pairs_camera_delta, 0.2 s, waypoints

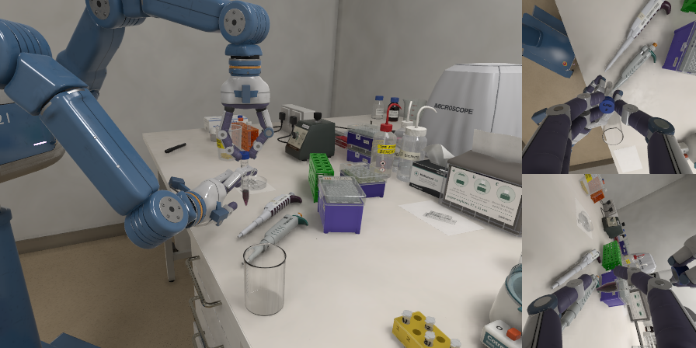R -50 40 725, 46 -12 88, 38 -87 -32, 51, tips 0 -33 146, 12 14 147, -12 56 147. L -31 -45 690, -1 94 34, 100 -2 9, 12, tips 0 15 145, 12 -14 146, -12 -15 146. Camera 1311, 1 -94 -34

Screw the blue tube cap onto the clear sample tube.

R: position x=+0 y=+0 z=+0 grip=-2 thumb thumb_x=+0 thumb_y=+0 thumb_z=+0 index index_x=+0 index_y=+1 index_z=+1 middle middle_x=+0 middle_y=-5 middle_z=+0 | L: position x=+0 y=+0 z=+0 grip=-12 thumb thumb_x=+0 thumb_y=-13 thumb_z=-5 index index_x=+0 index_y=+11 index_z=-5 middle middle_x=+0 middle_y=+10 middle_z=-4
